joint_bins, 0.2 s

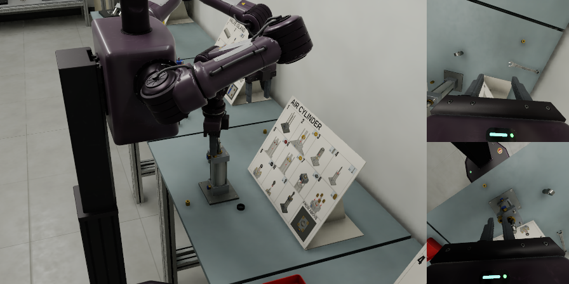R joints 115 11 -110 136 -63 7 57, 254 -28 183, 0 0 -100, 42 91 0, 18. L joints 116 38 -119 102 -73 17 72, 489 187 223, 0 0 -100, 98 17 0, 62. Torso joints 826. Base. Camera -151 -1211 966, 28 81 -52, 95 -32 0

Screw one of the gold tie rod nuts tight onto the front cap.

135 126 123 128 135 130 40 42 128 128 128 128 128 128 128 144 128 128 128 128
